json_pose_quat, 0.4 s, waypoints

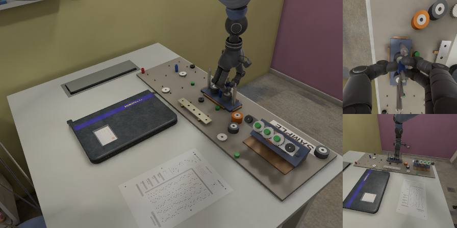R 659 -779 86, -3 3 -100, -76 65 4, 2, tips 0 -14 158, 15 12 160, -15 10 160. Base. Camera -230 -836 705, 72 25 -65, 27 -96 -7
{"arm": {"position": [0.659, -0.779, 0.086], "rotation": [0.009, 0.421, -0.907, -0.020], "gripper": 0.002, "thumb": [0.000, -0.014, 0.158], "index": [0.015, 0.012, 0.160], "middle": [-0.015, 0.010, 0.160]}, "base": [0.000, 0.000, 0.000]}

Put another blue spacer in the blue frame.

{"arm": {"position": [0.659, -0.779, 0.068], "rotation": [0.007, 0.421, -0.907, -0.018], "gripper": 0.001, "thumb": [0.000, -0.013, 0.158], "index": [0.015, 0.010, 0.159], "middle": [-0.015, 0.010, 0.159]}, "base": [0.000, 0.000, 0.001]}
